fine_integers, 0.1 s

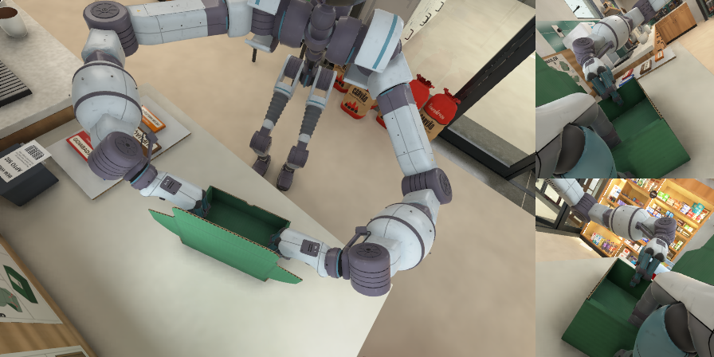R 783 -120 49, 2 27 -96, 4 96 27, 0, tips 21 43 152, 25 69 154, 9 56 79. L 796 120 43, 3 -31 -95, 1 95 -31, 1, tips 21 -41 153, 25 -68 153, 8 -58 77. Base. Camera 1017 53 740, -52 -4 -85, -33 93 16
78297,-11954,4900,666,30978,4311,0,2084,4318,15215,2461,6911,15371,875,5574,7858,79564,11958,4286,148,30689,-4905,105,2141,-4136,15308,2487,-6782,15305,848,-5781,7737,0,0,0

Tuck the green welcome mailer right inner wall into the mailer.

78590,-11908,4464,776,30974,4855,0,2127,4831,15091,2647,6045,15065,890,5565,7918,79611,11808,1892,93,30943,-4975,19,2261,-5122,14999,2498,-6459,15195,852,-5616,7937,-4,0,2
